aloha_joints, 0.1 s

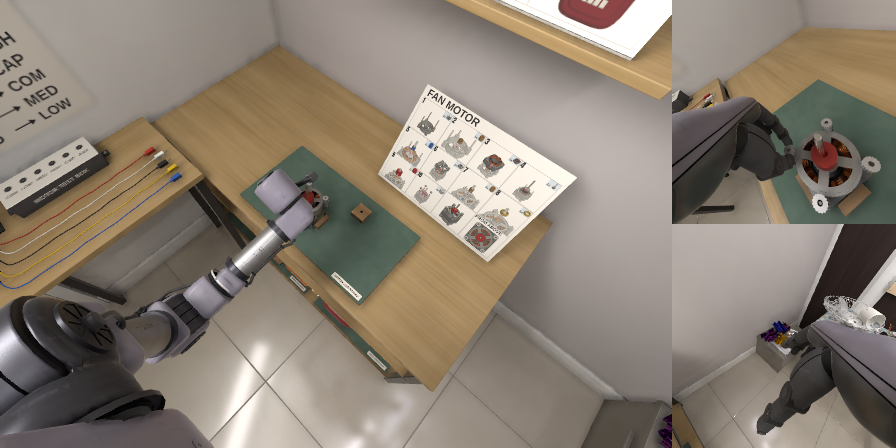R joints -3 7 135 -21 -100 67, 402 -362 246, 31 13 -94, 39 -92 0, 96, tips 15 -12 123, 26 105 124, 5 106 125, -16 106 122, -40 102 103. L joints 0 17 101 -14 -86 83, 447 447 102, 17 -11 -98, -21 -98 7, 1, tips 14 -35 123, 22 -59 124, 5 -44 68, -11 -40 60, -27 -38 55. Torso joints 480. Base. Head 43 63. Camera 206 43 833, 33 31 -89, 68 -73 0
[0.005, 0.300, 1.769, -0.238, -1.500, 1.454, 0.01, 0.014, -0.035, 0.123, 0.022, -0.059, 0.124, 0.005, -0.044, 0.068, -0.011, -0.040, 0.060, -0.027, -0.038, 0.055, -0.052, 0.124, 2.350, -0.368, -1.749, 1.163, 1.00, 0.015, -0.012, 0.123, 0.026, 0.105, 0.124, 0.005, 0.106, 0.125, -0.016, 0.106, 0.122, -0.040, 0.102, 0.103, 0.480, 0.000, 0.000, 0.000, 0.754, 1.101]

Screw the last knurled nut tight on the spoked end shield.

[-0.107, 0.476, 1.854, 0.074, -1.267, 1.120, 0.00, 0.017, -0.048, 0.119, 0.021, -0.048, 0.120, 0.005, -0.044, 0.066, -0.011, -0.041, 0.058, -0.027, -0.038, 0.054, -0.050, 0.123, 2.348, -0.371, -1.748, 1.162, 1.00, 0.015, -0.012, 0.123, 0.026, 0.105, 0.124, 0.005, 0.106, 0.125, -0.016, 0.106, 0.122, -0.040, 0.102, 0.103, 0.480, 0.000, 0.000, 0.000, 0.754, 1.101]
